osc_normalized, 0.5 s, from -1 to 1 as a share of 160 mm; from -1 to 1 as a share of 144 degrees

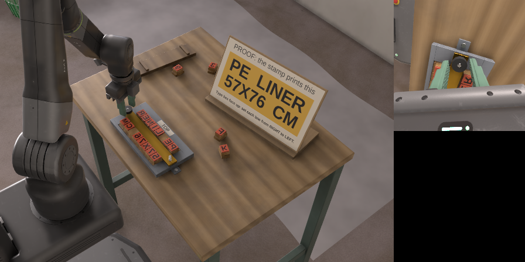R 363 168 48, 0 0 -100, 92 38 0, 35. Base. Camera -72 -790 1114, 39 53 -75, 81 -59 0

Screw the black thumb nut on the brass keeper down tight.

[0.003, -0.003, -0.004, -0.002, -0.001, 0.444, 0.36, 0.000, 0.000, 0.000]
